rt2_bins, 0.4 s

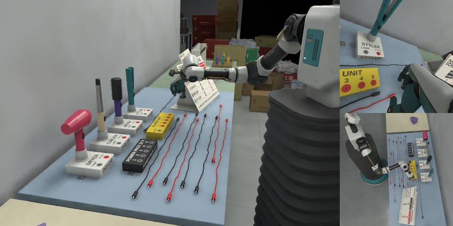R 404 -599 929, -8 -4 -100, 45 -89 0, 26, tips 16 18 107, 16 74 107, 6 43 74, -10 40 66, -21 39 60. Base. Camera 628 855 1379, -12 -93 -34, -99 12 0

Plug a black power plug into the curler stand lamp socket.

0 128 129 106 126 133 128 217 128 132 127 128 123 127 128 128 127 128 128 127 128 128 127 128 128 128
